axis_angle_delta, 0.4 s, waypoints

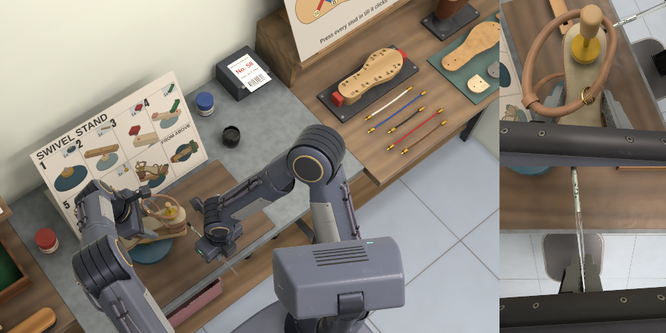R 354 -73 942, -1 0 -100, 9 -100 0, 4. L 527 11 926, -22 -45 -87, -90 43 0, 51. Base. Camera -161 325 2590, 35 -32 -88, -62 -78 4

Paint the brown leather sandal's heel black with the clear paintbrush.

right position: 3.3 -0.6 0.2; rotation: 0.00 -0.01 1.00 26.9; gripper: 0.0
left position: 0.0 0.0 -0.1; rotation: 0.16 0.17 0.97 0.7; gripper: 3.2
base: 0.0 0.0 0.0
